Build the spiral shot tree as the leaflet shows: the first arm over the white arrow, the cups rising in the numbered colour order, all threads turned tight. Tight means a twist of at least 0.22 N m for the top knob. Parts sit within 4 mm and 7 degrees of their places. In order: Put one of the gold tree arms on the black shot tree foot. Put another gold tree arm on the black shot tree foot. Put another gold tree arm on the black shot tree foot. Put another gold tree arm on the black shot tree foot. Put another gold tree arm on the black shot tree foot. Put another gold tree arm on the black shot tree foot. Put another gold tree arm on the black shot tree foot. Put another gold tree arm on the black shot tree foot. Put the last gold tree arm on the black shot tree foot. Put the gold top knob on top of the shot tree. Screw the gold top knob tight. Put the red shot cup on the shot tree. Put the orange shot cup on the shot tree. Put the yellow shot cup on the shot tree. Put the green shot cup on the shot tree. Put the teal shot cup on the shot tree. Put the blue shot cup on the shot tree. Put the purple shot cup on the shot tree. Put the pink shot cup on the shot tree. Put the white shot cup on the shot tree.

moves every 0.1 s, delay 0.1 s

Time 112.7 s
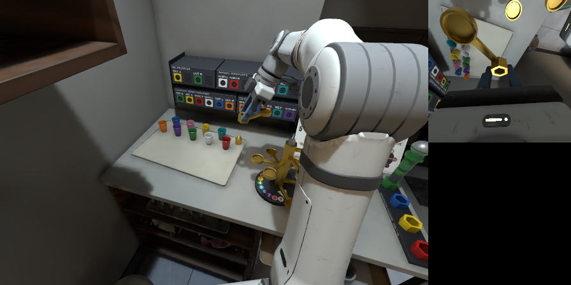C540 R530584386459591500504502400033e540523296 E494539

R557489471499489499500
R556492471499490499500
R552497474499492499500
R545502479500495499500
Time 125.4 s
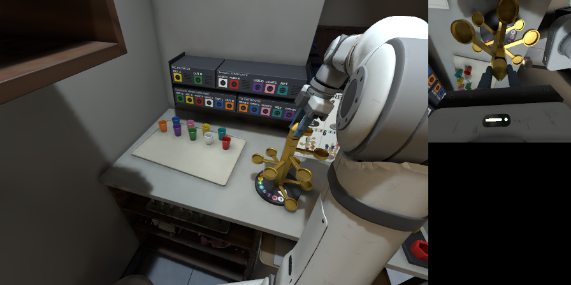C540 R564588369476597502497501400032e544520283 E494539

hold
hold
hold
hold
hold
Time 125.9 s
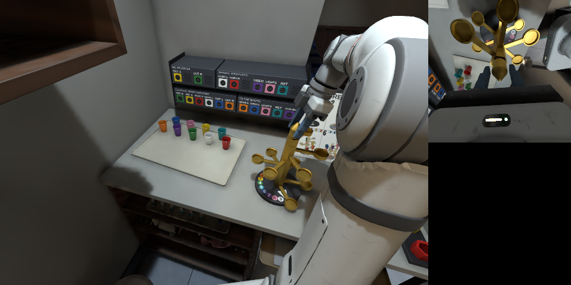C540 R564588369476597502497501400042e544520283 E494539

hold
R501502500499500493500
R502504500499500486500
R502504500499500483500
R502503500499500484500
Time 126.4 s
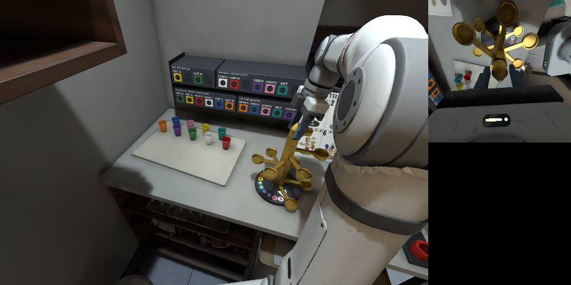C540 R565589369491600501497501400042e542519282 E494539

R502502500500500490500
R500500500500500496500
hold
R500500501500500500460
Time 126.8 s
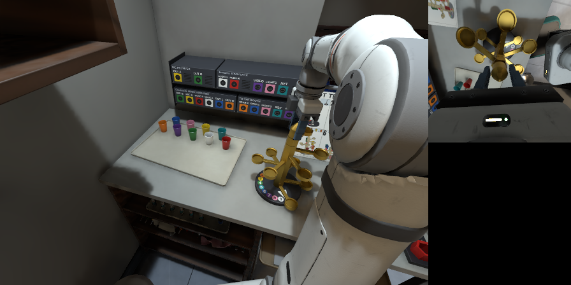C540 R565589369501600501497501400042e541519281 E494539

R500500500500500500460
R500500500500500500460
hold
hold
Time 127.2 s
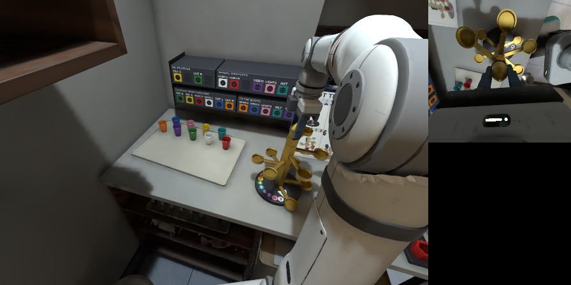C540 R565590369501600500497500400032e541519281 E494539

hold
R500500500500522500500
R500500500500543500500
R500500500500553500500
R500500500500554500500
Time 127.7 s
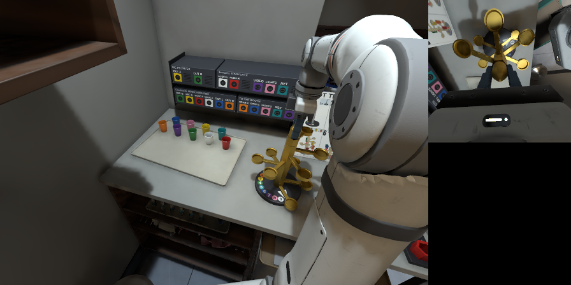C540 R565590369500600500459501409032e541519281 E494539

R500500500500554500500
R500500500500554500500
R500500500500554500500
R500500500500554500500
